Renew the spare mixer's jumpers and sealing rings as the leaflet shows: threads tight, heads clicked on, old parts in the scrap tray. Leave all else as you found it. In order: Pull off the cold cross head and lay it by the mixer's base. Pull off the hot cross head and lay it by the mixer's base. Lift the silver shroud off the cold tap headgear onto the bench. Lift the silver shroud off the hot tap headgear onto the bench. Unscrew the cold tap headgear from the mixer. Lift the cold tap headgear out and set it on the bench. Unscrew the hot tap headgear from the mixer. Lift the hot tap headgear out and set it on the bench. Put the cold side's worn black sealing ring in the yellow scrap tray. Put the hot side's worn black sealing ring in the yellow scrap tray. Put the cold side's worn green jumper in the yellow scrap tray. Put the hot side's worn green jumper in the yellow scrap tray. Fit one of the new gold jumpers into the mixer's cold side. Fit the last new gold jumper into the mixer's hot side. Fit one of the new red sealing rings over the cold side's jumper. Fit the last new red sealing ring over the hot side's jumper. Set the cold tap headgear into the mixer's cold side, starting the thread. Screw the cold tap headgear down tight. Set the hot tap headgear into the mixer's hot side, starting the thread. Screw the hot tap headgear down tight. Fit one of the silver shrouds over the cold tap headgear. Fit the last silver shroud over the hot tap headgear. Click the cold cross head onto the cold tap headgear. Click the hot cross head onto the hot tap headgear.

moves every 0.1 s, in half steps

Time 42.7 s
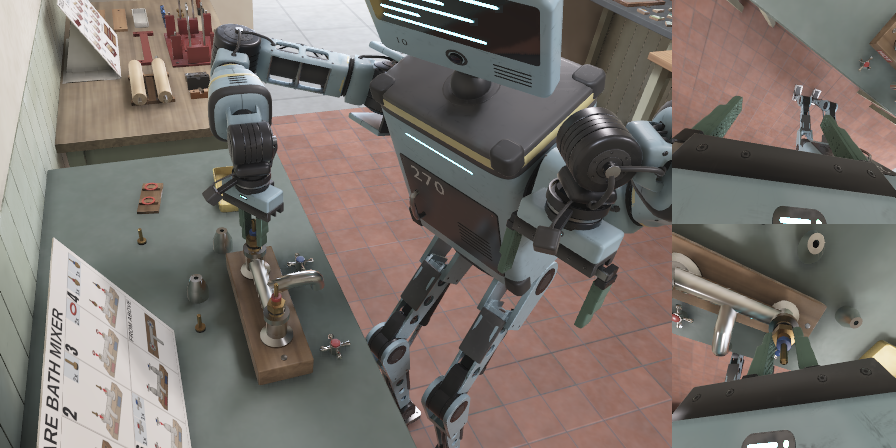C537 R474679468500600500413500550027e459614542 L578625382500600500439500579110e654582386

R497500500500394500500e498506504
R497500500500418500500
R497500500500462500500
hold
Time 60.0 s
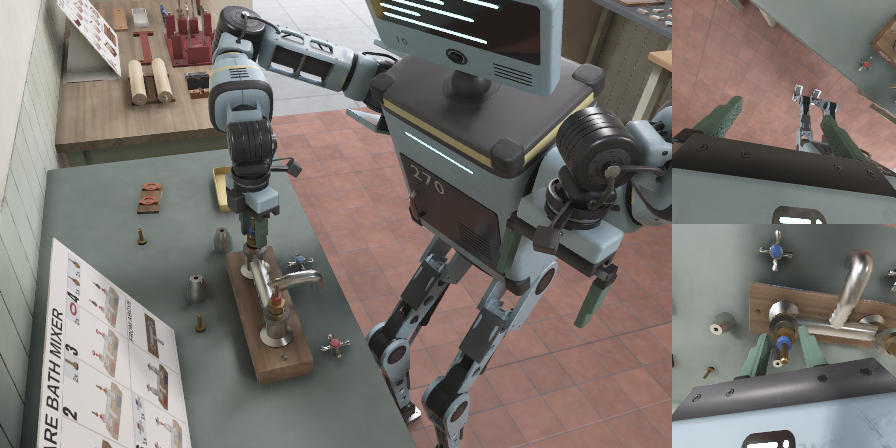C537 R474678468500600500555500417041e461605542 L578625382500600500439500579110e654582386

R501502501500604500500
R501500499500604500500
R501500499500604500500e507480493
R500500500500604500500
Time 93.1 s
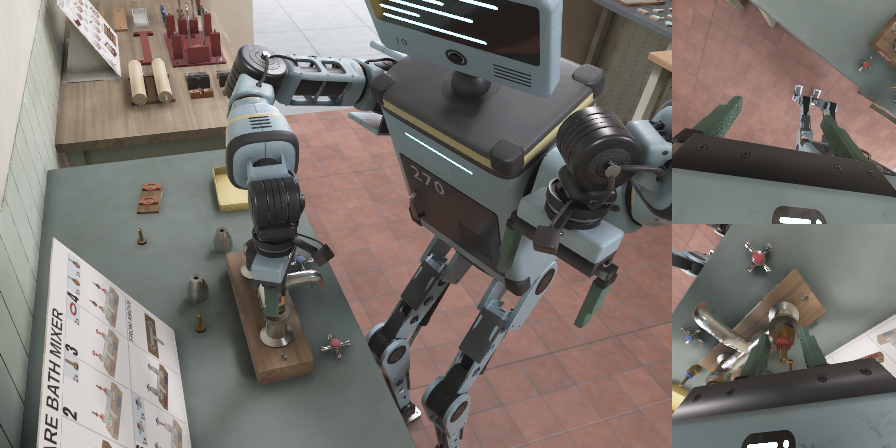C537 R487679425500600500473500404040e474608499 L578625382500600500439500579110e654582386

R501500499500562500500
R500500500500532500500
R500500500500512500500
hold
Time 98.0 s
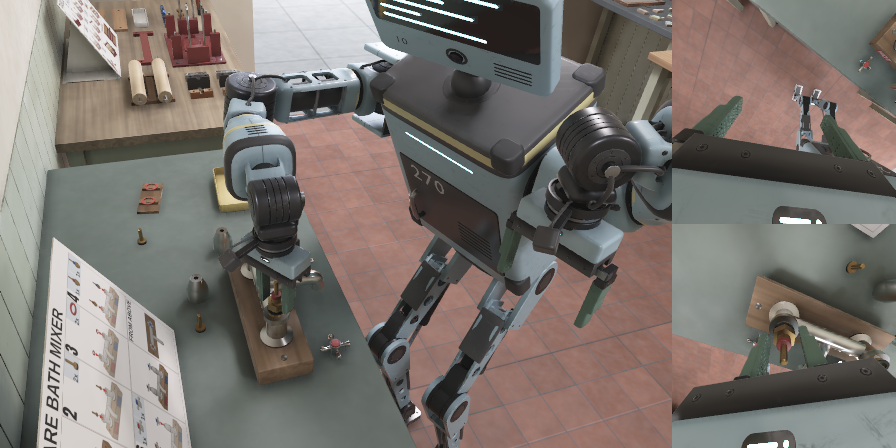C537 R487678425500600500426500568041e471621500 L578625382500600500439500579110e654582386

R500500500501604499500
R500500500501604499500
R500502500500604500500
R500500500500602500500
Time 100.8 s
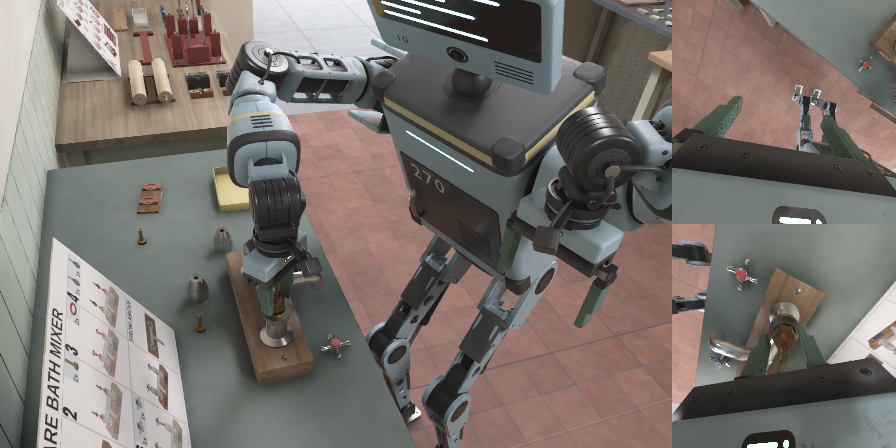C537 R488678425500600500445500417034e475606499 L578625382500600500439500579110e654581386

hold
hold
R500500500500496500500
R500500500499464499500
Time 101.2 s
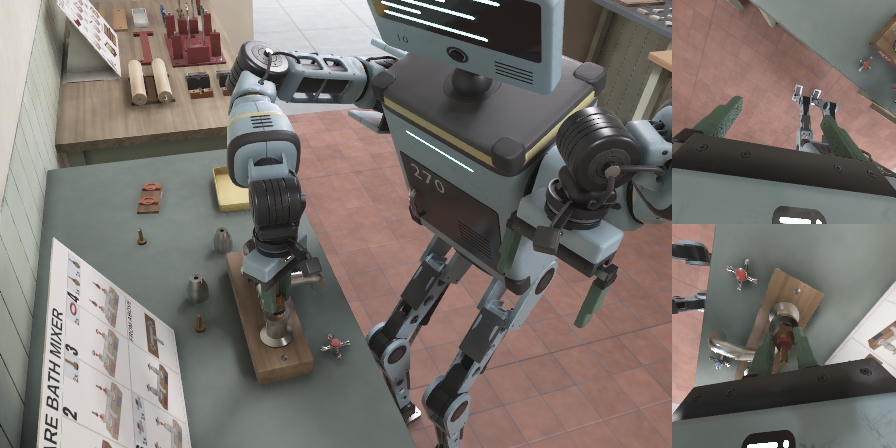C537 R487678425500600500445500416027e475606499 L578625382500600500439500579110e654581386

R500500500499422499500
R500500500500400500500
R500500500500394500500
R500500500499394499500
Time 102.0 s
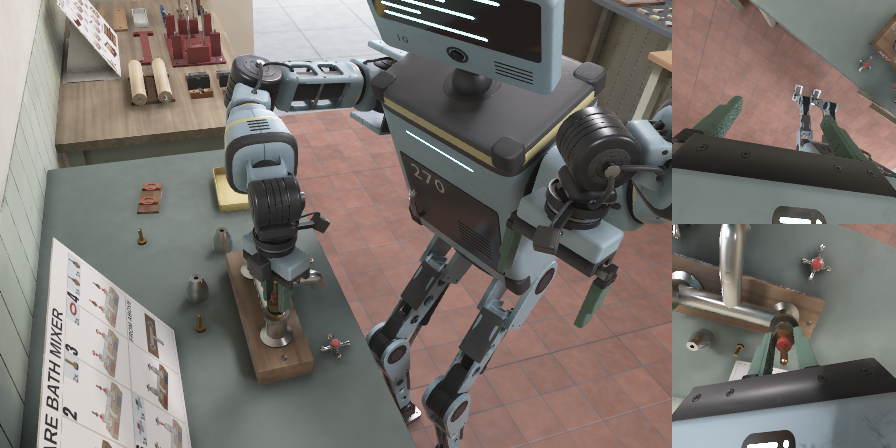C537 R488678425500600501580500440027e473613499 L578625382500600500439500579110e654582386

R499498499497394500500
R499498499497394500500
R499498499499394499500
R499498499499394499500e499506499
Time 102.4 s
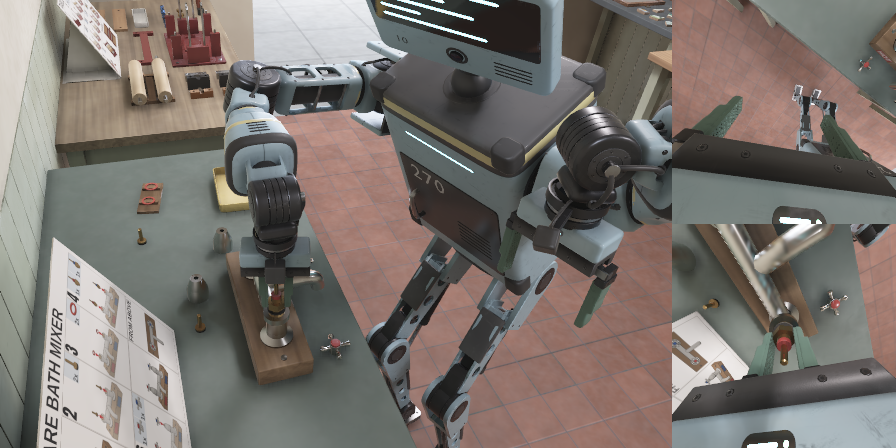C537 R487678425500600501599500516027e472616500 L578625382500600500439500579110e654582386

R499498499499394499500
R500498500499394499500
R500498500499394499500
R501498499499394499500
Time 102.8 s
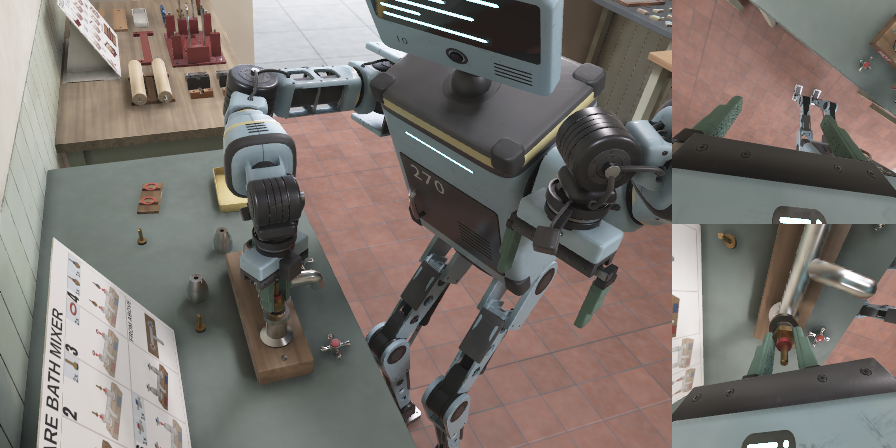C537 R487678425500600500557500582027e471618500 L578625382500600500439500579110e654582386

R501498499500392500500
R500498500500394500500e500502500
R500498500499394499500
R500498500499394499500
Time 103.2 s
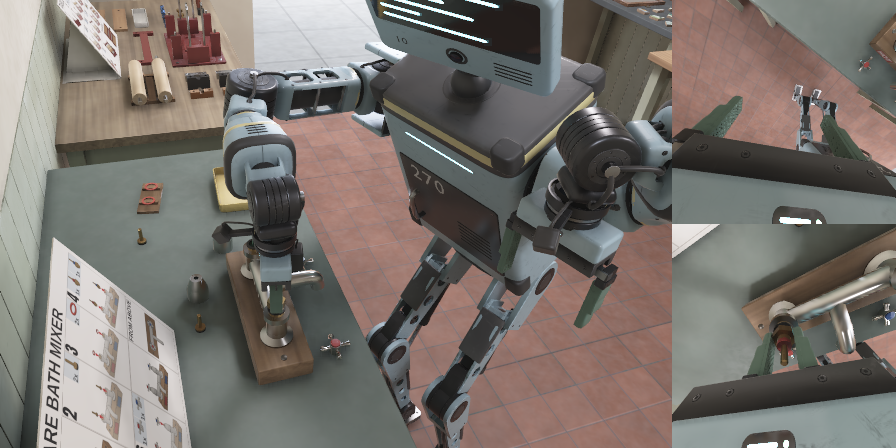C537 R487678425500600500480500598027e471619500 L578625382500600500439500579110e654582386

R500498500497396500500
R500496500499430501500
R500492500501472501500
R500492500
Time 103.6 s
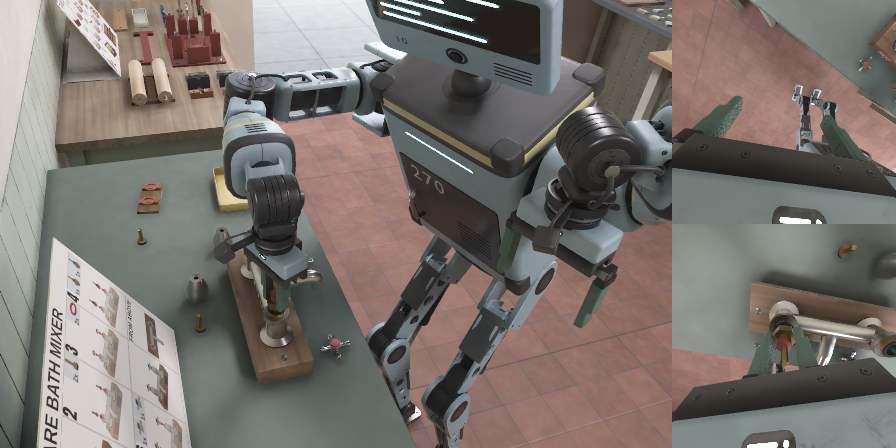C537 R487677425500600500434500575027e471620500 L578625382500600500439500579110e654582386

hold
hold
R501476501
R498452504500502500500
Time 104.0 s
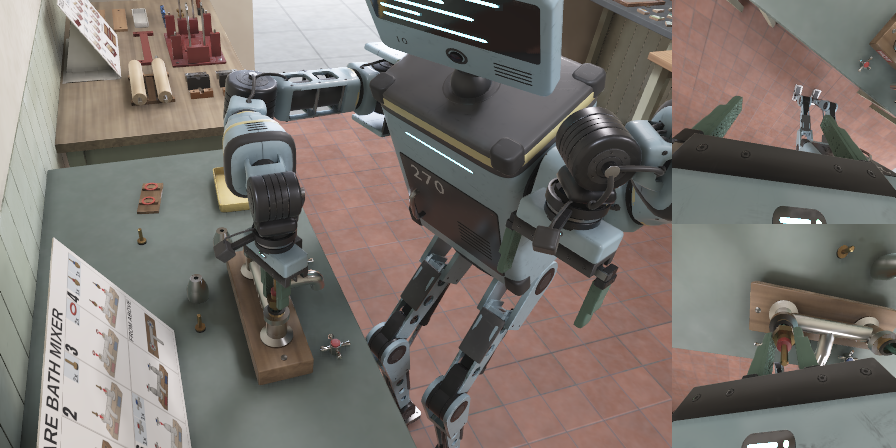C537 R487675425500600500434500575027e471619500 L578625382500600500439500579110e654582386

R485438519500510500500
R468444536500518500500e483466542
R448482556500524500500e471484561
R435522574501532499500e461510577
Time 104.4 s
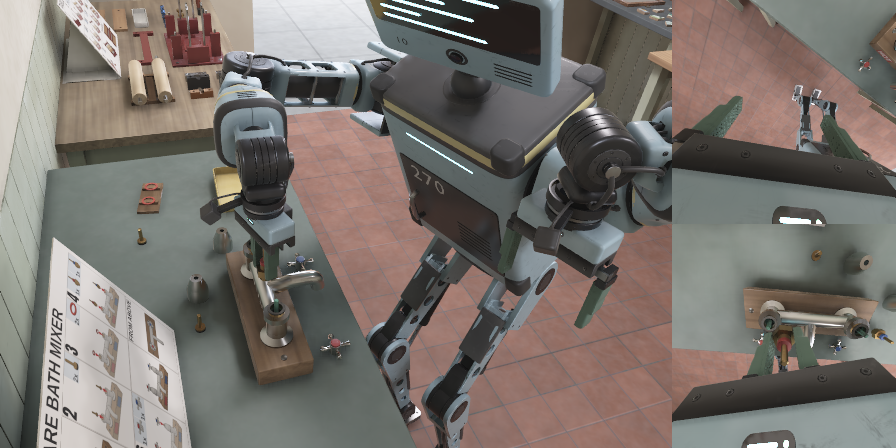C537 R481665432499600500443500582027e467613508 L578625382500600500439500579110e654582386

R429542579501538499500e463520581
R429546579500540500500e468520585
R432546577500542500500
R432546577500544500500
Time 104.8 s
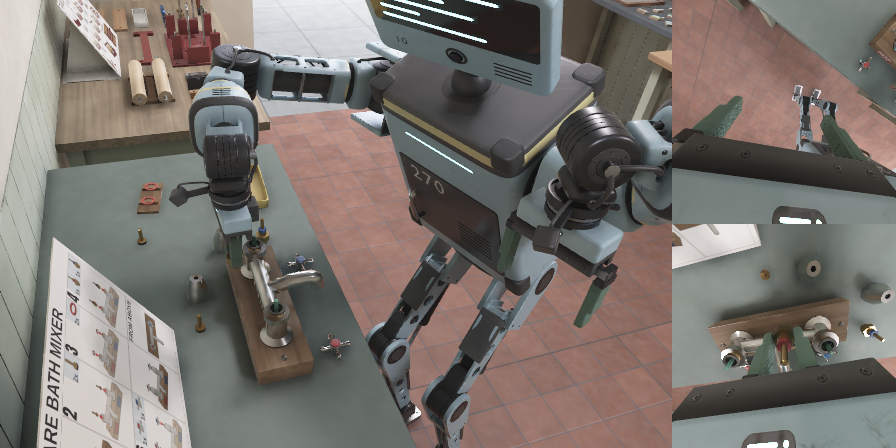C537 R465675450500600500471500596027e460618527 L578625382500600500439500579110e654582386

R430546578500546500500
R430546578500544500500
R430546578500542500500
R432546577500540500500e498518564
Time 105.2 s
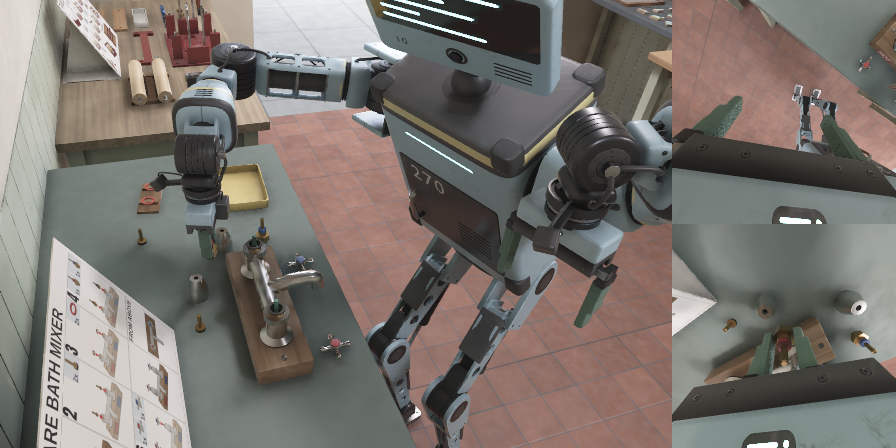C537 R450686467500600500504500600027e458624544 L578625382500600500439500579110e654582386

R439550567500534500500e501516555
R451558554500528500500
R471560534501520501500
R485556516501514501500
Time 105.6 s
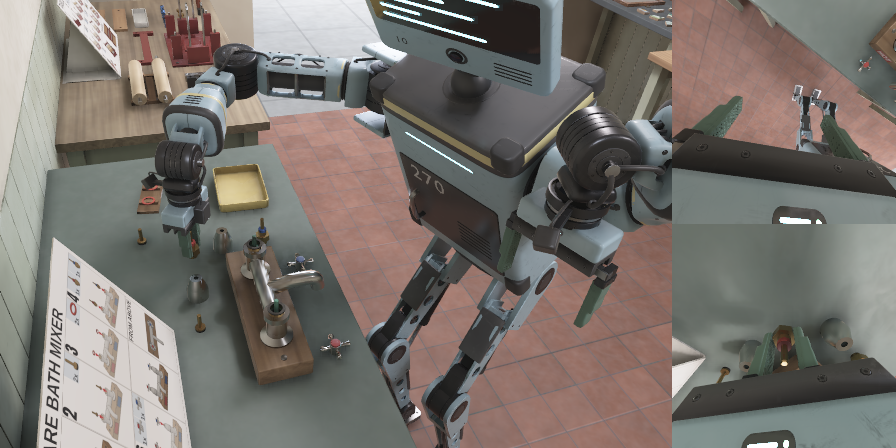C537 R439698479500600500526500597027e458629553 L578625382500600500439500579110e654582386

R496544504500508500500
R500530500
R500514500
R500504500
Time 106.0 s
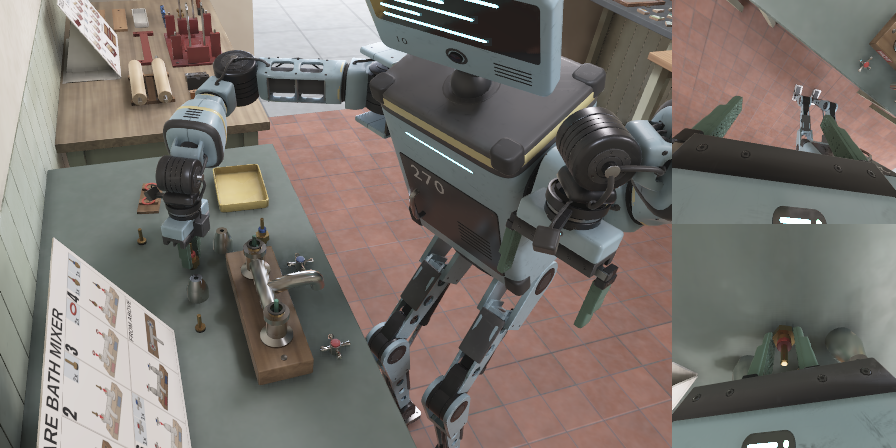C537 R439705480500600500529500596027e458632552 L578625382500600500439500579110e654582386

hold
hold
R500500500500500500507
R500502500500500500518
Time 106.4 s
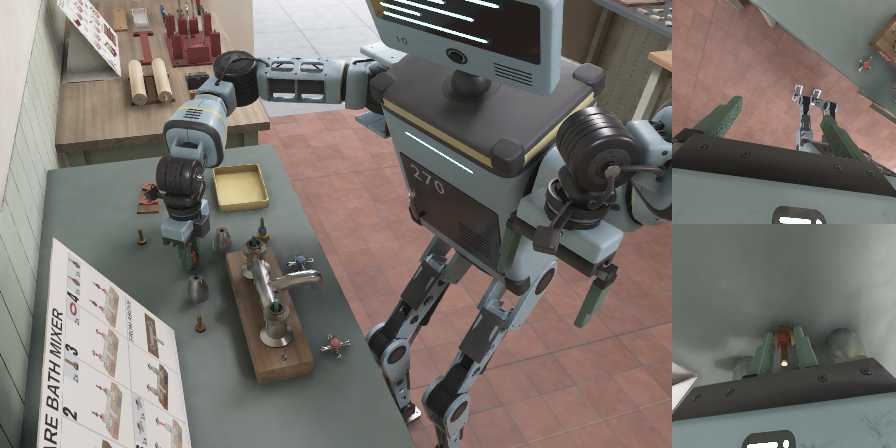C537 R439706480500600500529500596034e458632552 L578625382500600500439500579110e654582386

hold
hold
hold
R500494500
R500464500
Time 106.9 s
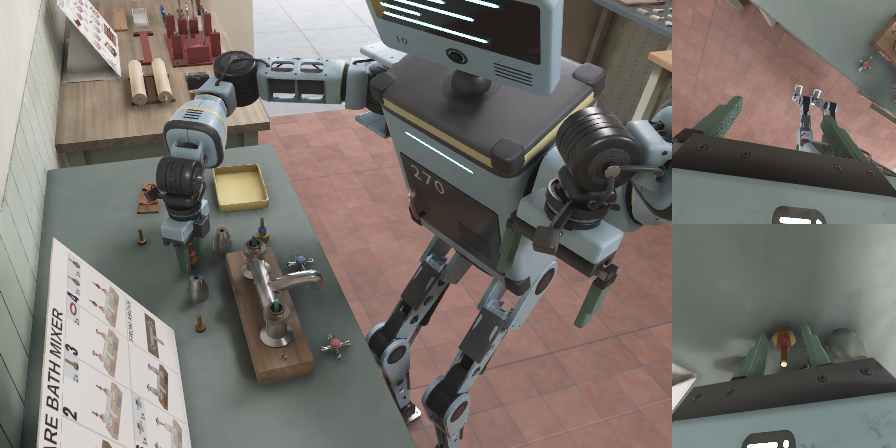C537 R439705480500600500529500596045e458632552 L578625382500600500439500579110e654582386

R500428500
R507402499
R519394494e503450503
R548406484
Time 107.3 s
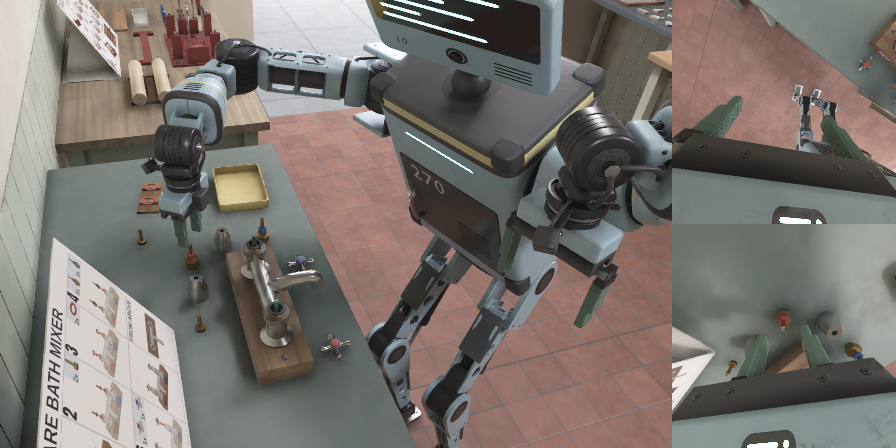C537 R440686479500600500529500596045e458624554 L578625382500600500439500579110e654582386

R578426473
R597442467
R603454465
R601472466
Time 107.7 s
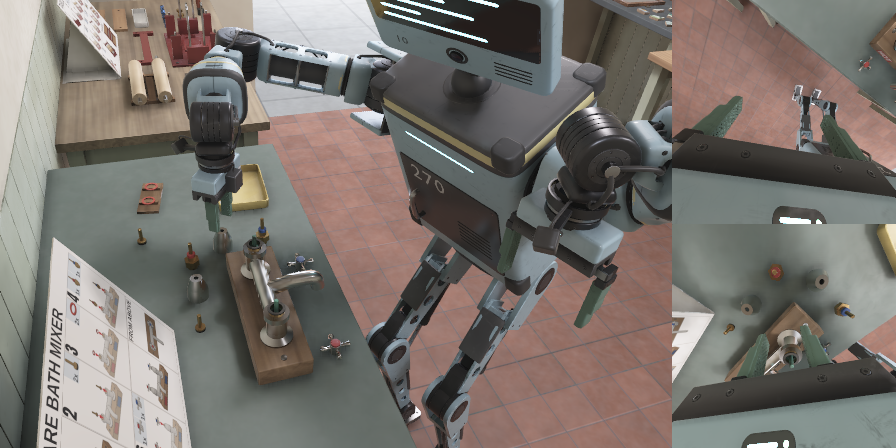C537 R460672472500600500529500596045e458617550 L578625382500600500439500579110e654582386

R591490470e501484459
R559526479e500496470
R526554490e497520484
R507554496500500500500e496526493
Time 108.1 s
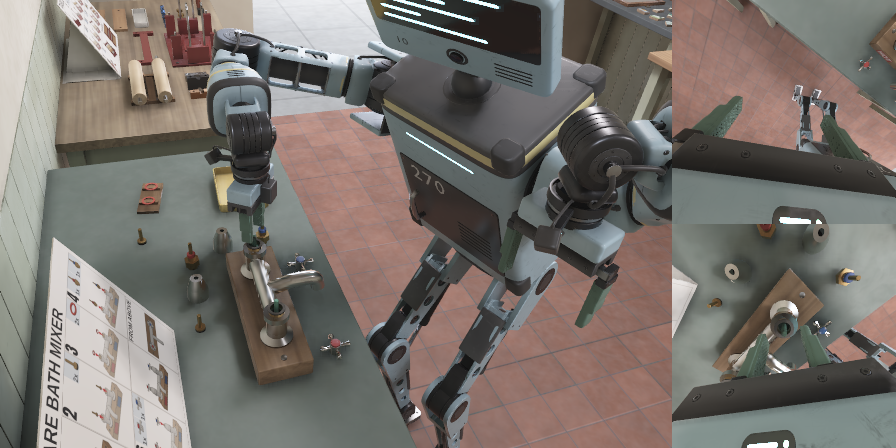C537 R474676468500600500529500596045e458617543 L578625382500600500439500579110e654582386

R501544501500500500497e497522497
R499518499e500506497
R500508500500500500497
hold
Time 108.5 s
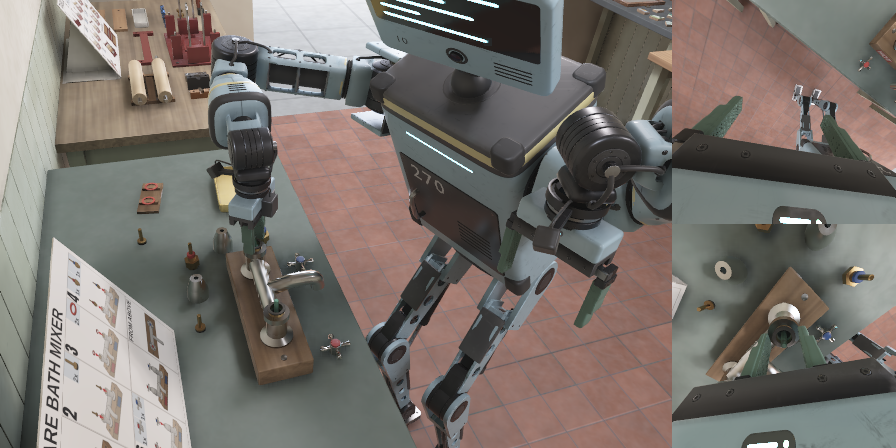C537 R474682468500600500529500596039e458620543 L578625382500600500439500579110e654582386

R500500500500500500497
R500500500
R500500500500500500497
hold
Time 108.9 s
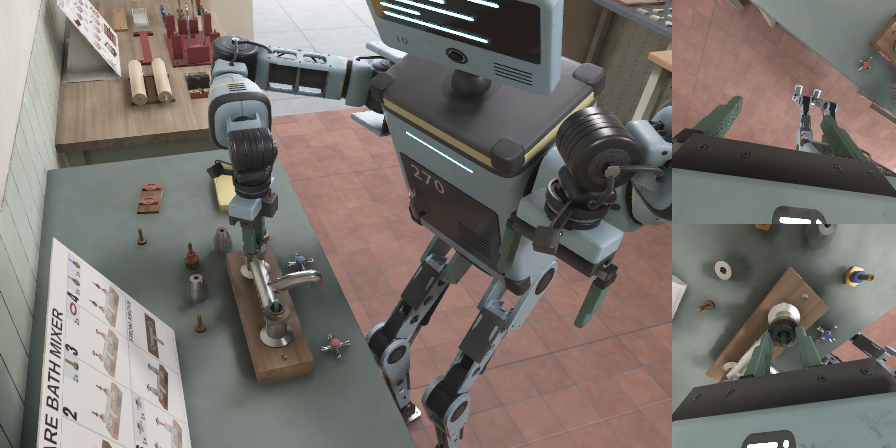C537 R474682468500600500529500596033e458620543 L578625382500600500439500579110e654582386

R500500500500500500497
hold
R500500500500500500497
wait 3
R500476500
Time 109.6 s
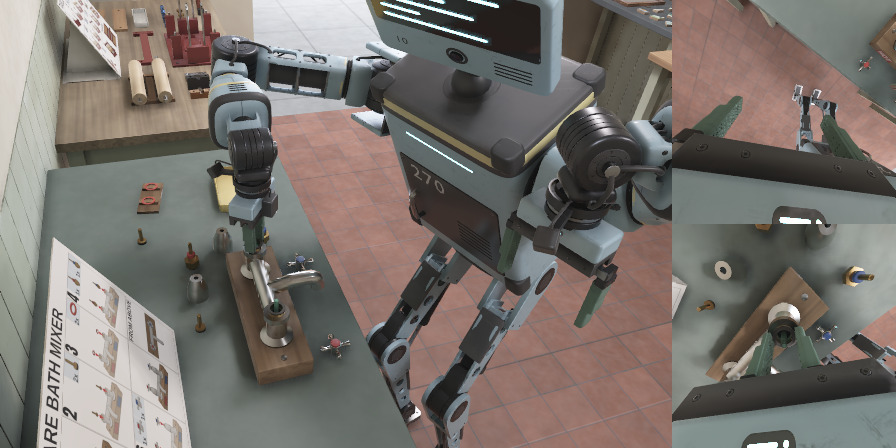C537 R474682468500600500529500596031e458620543 L578625382500600500439500579110e654582386

R498452507
R491442532500496500500
R484452560500490500500
R474488585500486500500
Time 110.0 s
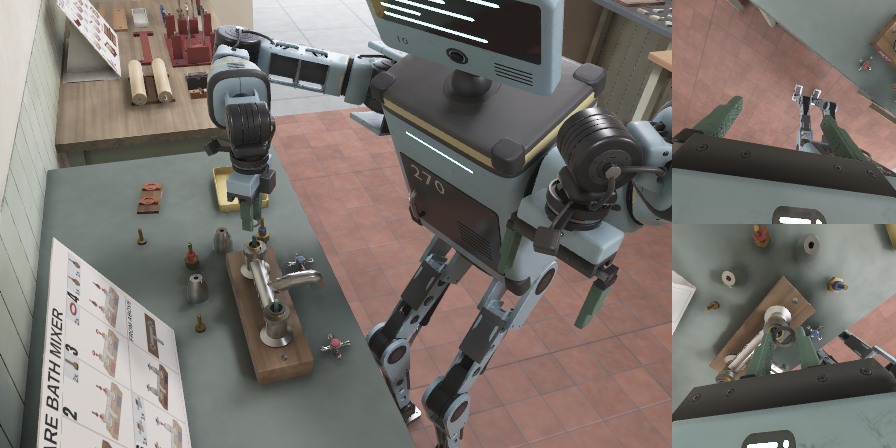C537 R472671474499600500526500597031e459616551 L578625382500600500439500579110e654582386

R470526602501484499500
R468544609501484499500e522528612
R468544606500482500500e532526614
R468542606500480500500e540526609
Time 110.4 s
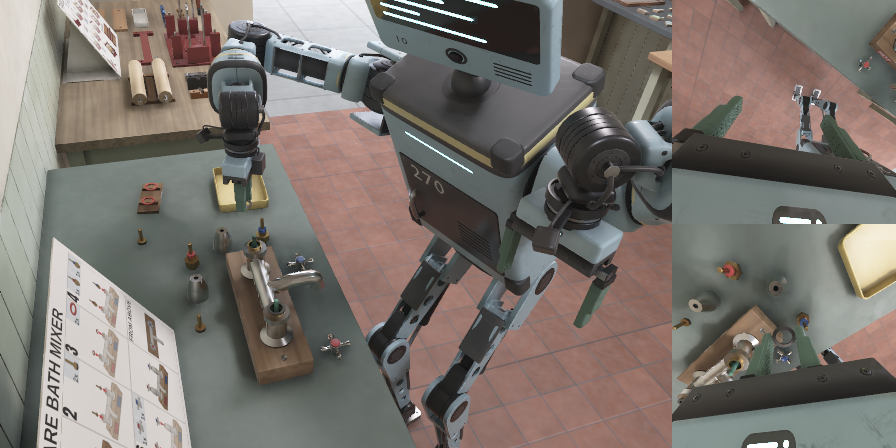C537 R465678497500600500513500599031e463622575 L578625382500600500439500579110e654582386

R468544609501480501500
R470544607501480501500
R470544607500480500500
R468542606500480500500
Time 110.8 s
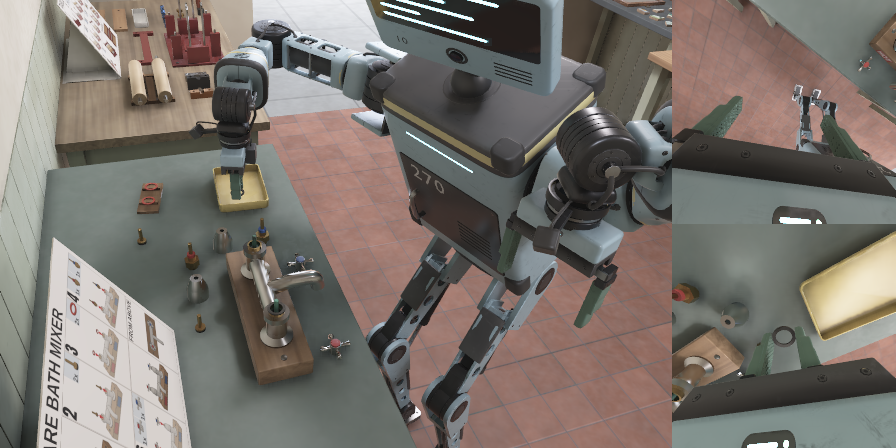C537 R458688521500600499498501600031e476628597 L578625382500600500439500579110e654582386

R468542603501482501500
R470540596503486500500
R475534584500490500500
R480526568500492500500
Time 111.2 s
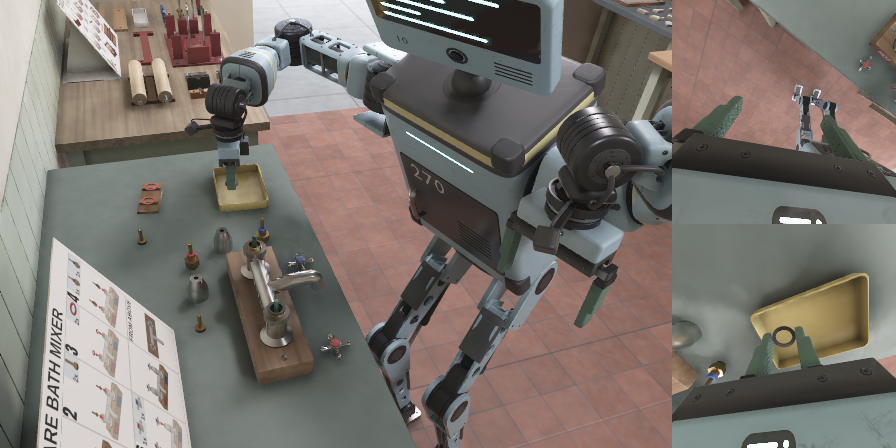C537 R452697542500600500486500599031e489631610 L578625382500600500439500579110e654582386

R484520551
R491510526
hold
hold
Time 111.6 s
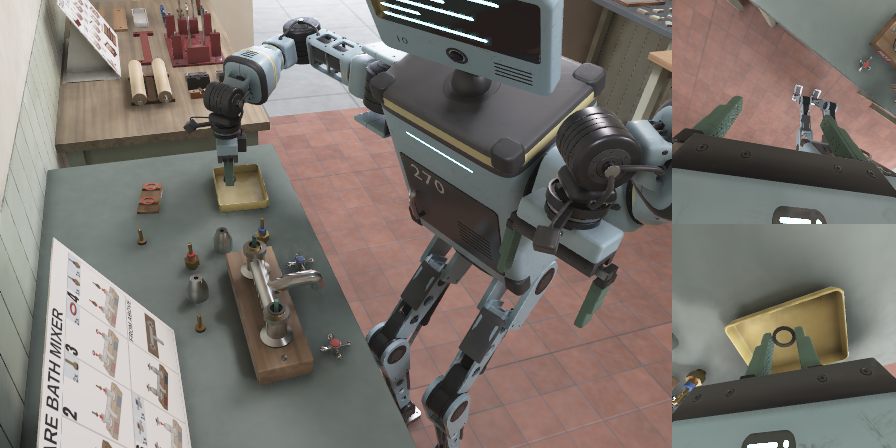C537 R450699550500600500485500599031e493631613 L578625382500600500439500579110e654582386

hold
R500500500500498500500
R500504500
R500520503
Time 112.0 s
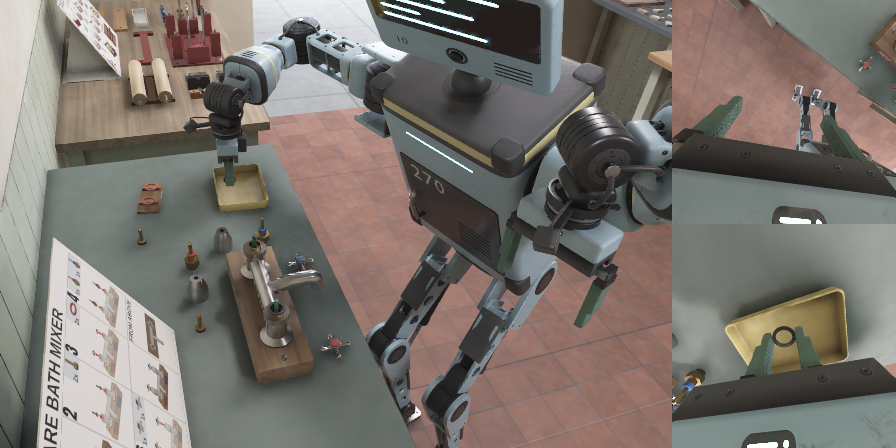C537 R450700550500600500484500599031e493631613 L578625382500600500439500579110e654582386

R500536503e500506497
R500536503e497506497
R500526500e499504496
R500514500
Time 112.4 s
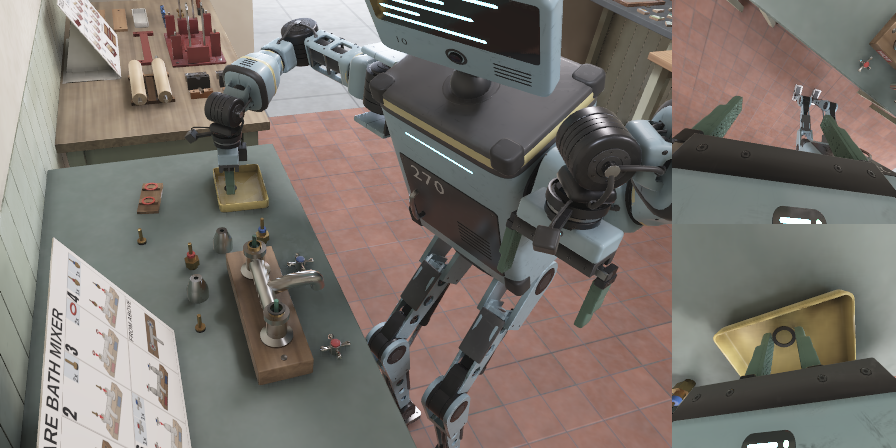C537 R450707550500600500484500599031e492632612 L578625382500600500439500579110e654582386

hold
hold
hold
R500500500500500500514
hold
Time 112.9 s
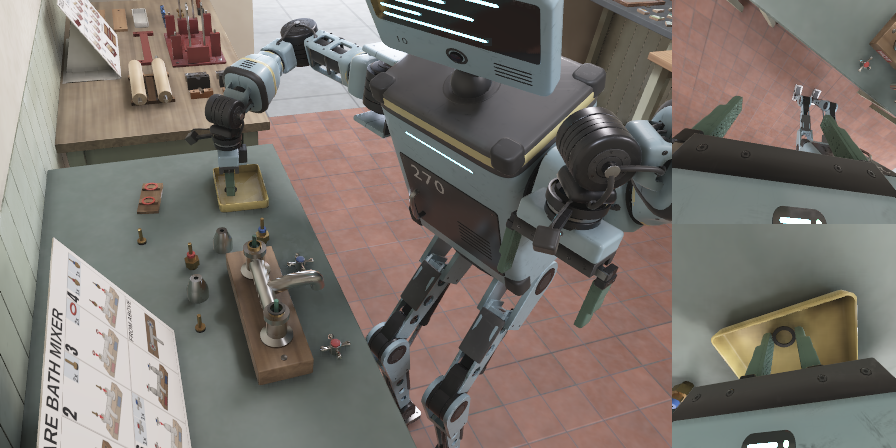C537 R450707550500600500484500599036e492632612 L578625382500600500439500579110e654582386

hold
hold
R500480500
R500446500
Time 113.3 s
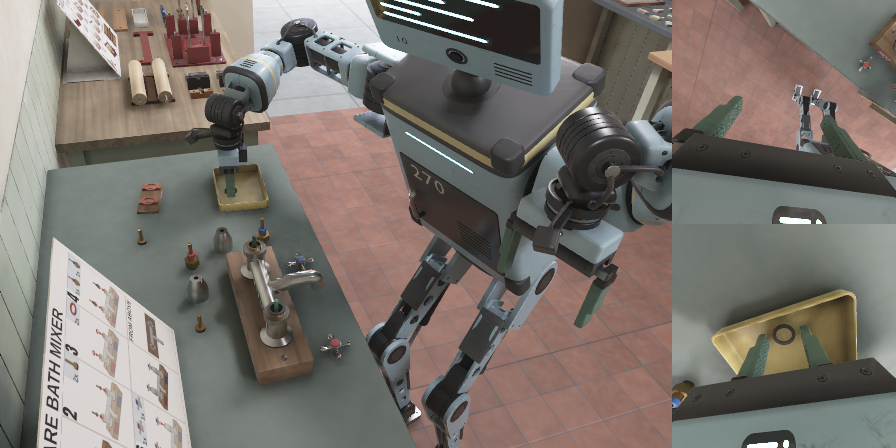C537 R450706550500600500484500599045e492632612 L578625382500600500439500579110e654582386

R503414497
R505394493
R510400469
R519422435
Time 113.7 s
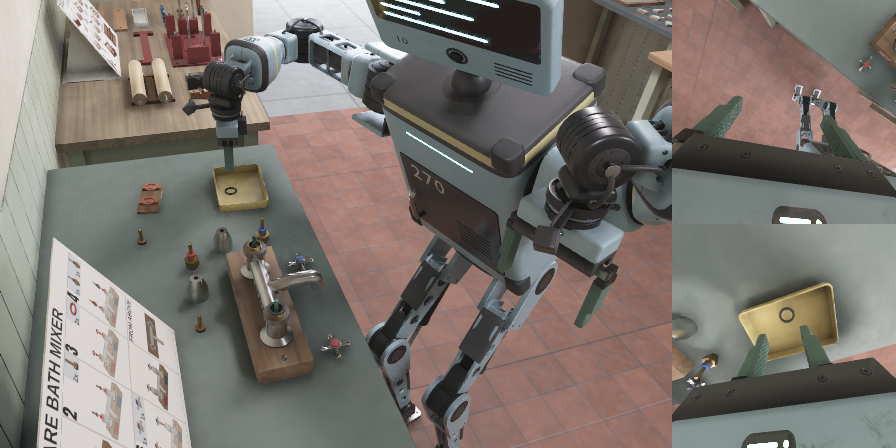C537 R451685547500600500484500599045e492631612 L578625382500600500439500579110e654582386

R528448405
R532472391
R535484386
R535488386e427474412
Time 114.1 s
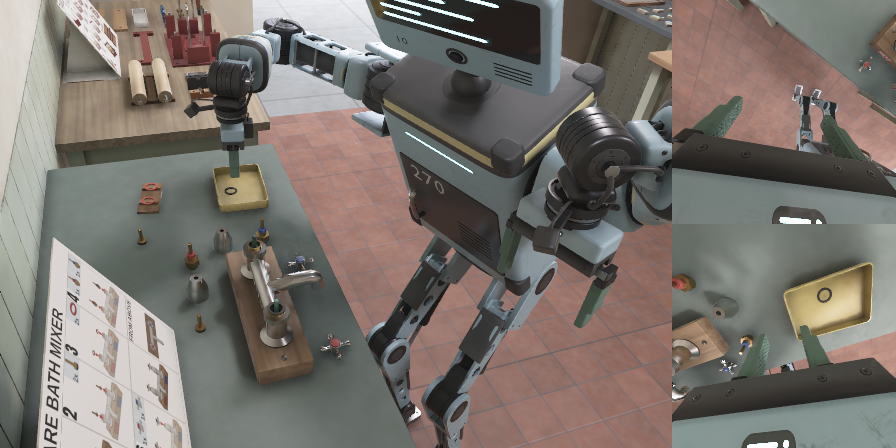C537 R458677524500600500484500599045e477627599 L578625382500600500439500579110e654582386

R534488387e435468405
R532486386
R535488383
R534488384
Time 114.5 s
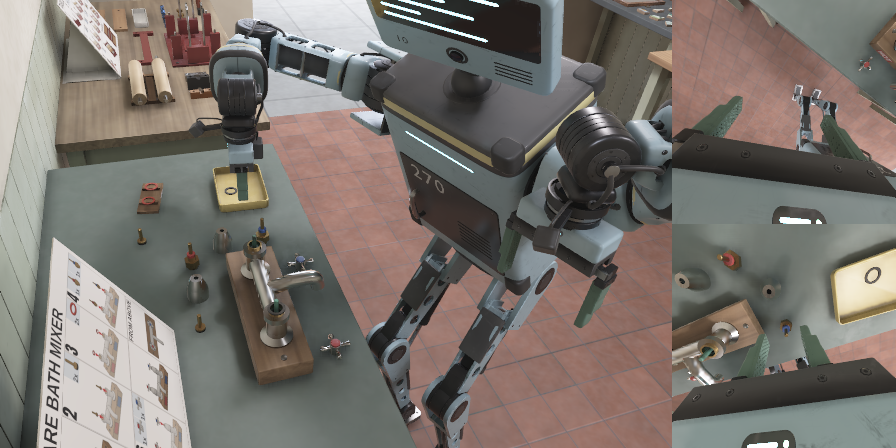C537 R465674499500600500484500599045e464622576 L578625382500600500439500579110e654582386

R535488386e467476382
R535488389e479474383
R535486386e487480380
R534486384e497482379
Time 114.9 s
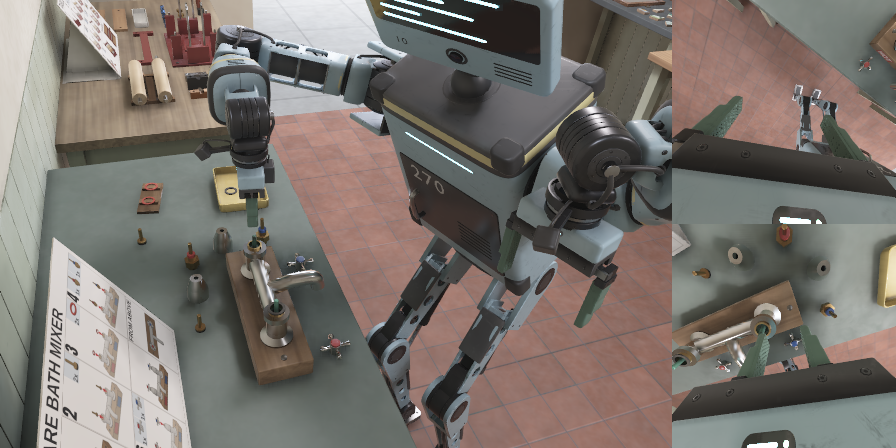C537 R473671474500600500484500599045e459617549 L578625382500600499439500579110e654582386

R534488384
R534486387
R535488386
R534488387
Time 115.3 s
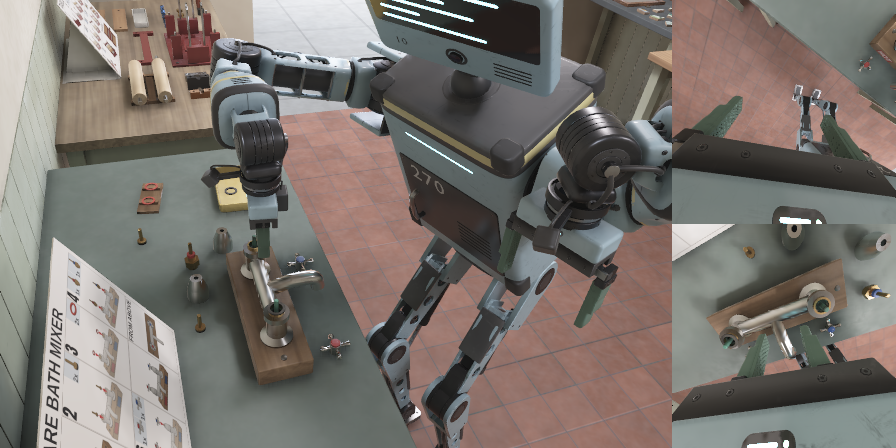C537 R481668448500600500484500599045e462614523 L578625382500600499439500579110e654582386

R533496390
R530512398
R522534422
R509556459e518524460
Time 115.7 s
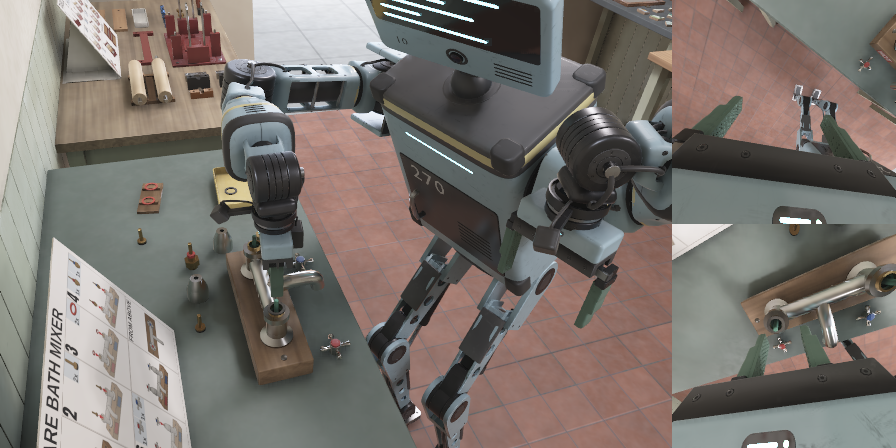C537 R487671427500600501484499599045e470616502 L578625382500600500439500579110e654582386

R501560486e504526486
R499550499e497526497
R499530501500500500497e499514499
R499514501
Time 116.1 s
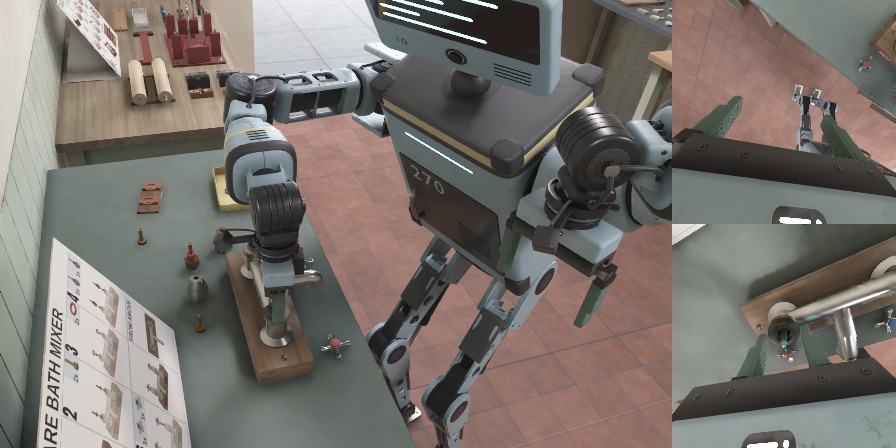C537 R488682425500600500484500599045e471621500 L578625382500600500439500579110e654582386

hold
R499500501500500500497
hold
R500500500500500500497
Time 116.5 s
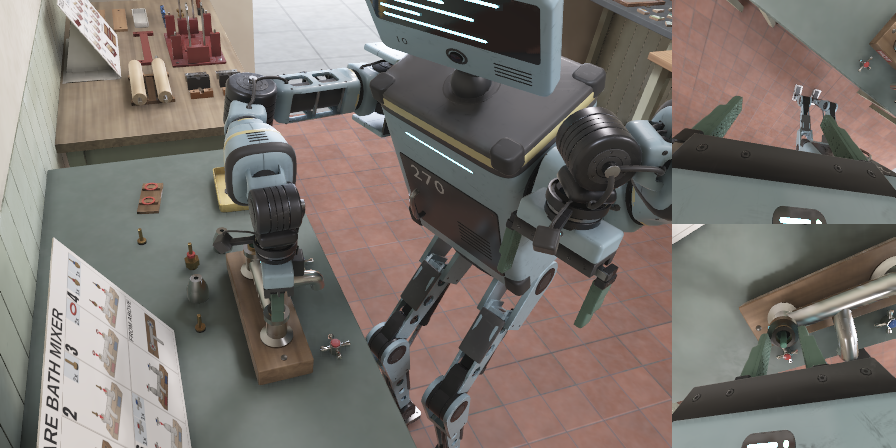C537 R487682425500600500484500599039e471621500 L578625382500600500439500579110e654582386

hold
R500500500500500500497
hold
R500500500500500500497
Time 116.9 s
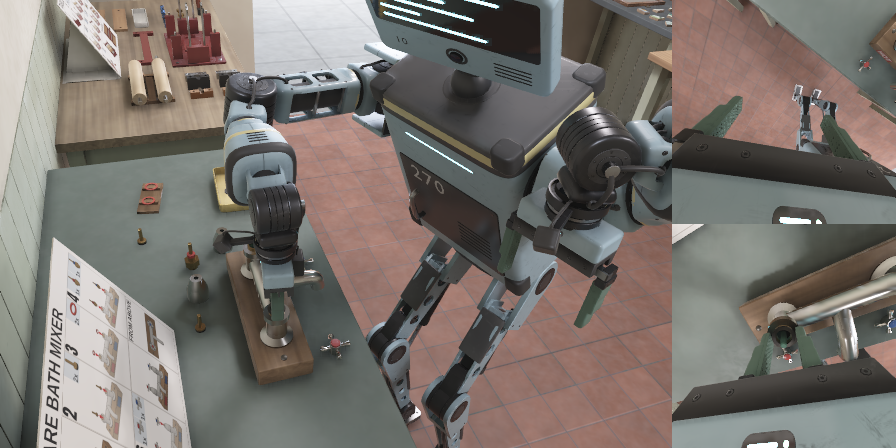C537 R488682425500600500484500599033e471621500 L578625382500600500439500579110e654582386

hold
R500500500500500500497
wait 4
R500474500
R500448506
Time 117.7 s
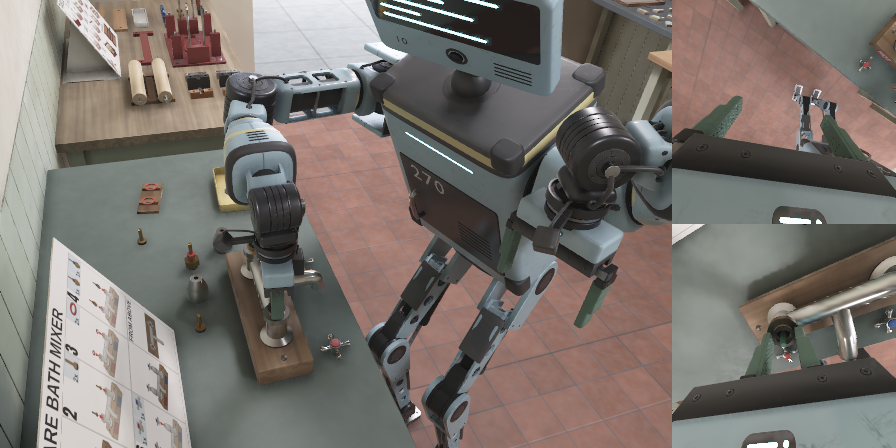C537 R488680425500600500484500599031e471620500 L578625382500600500439500579110e654582386

R494432529
R488436562
R480464592
R475496613
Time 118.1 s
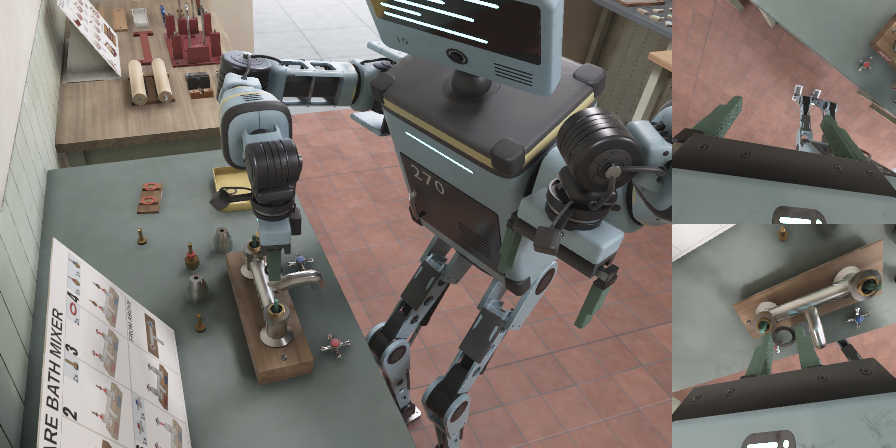C537 R485668437499600500484500599031e466614512 L578625382500600500439500579110e654582386

R476512620e462500617
R476514620
R477514622
R476516620
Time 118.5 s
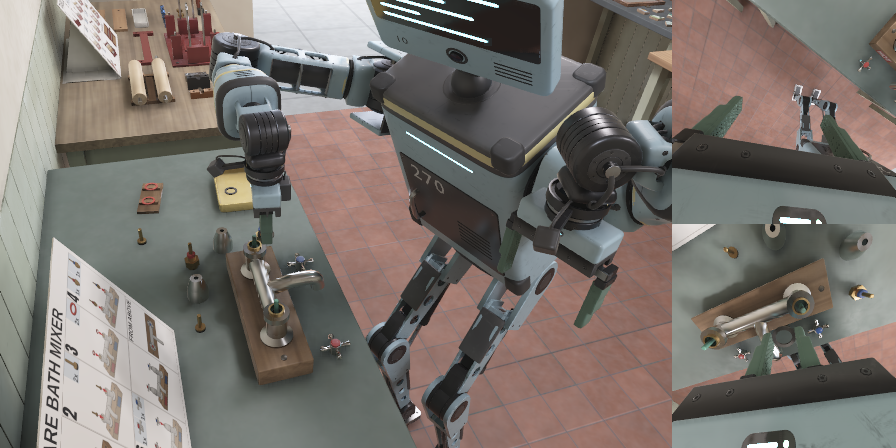C537 R480670463500600500484500599031e459615538 L578625382500600500439500579110e654582386

R474514622
R474514622e511514627
R476514620e522514630
R476514620
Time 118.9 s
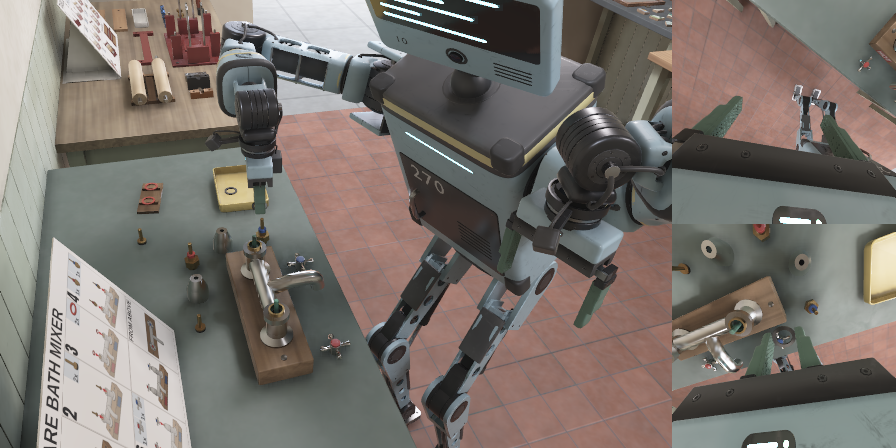C537 R474673490500600499484500599031e461619566 L578625382500600500439500579110e654582386

R476514623
R476514620
R476512620
R477512619
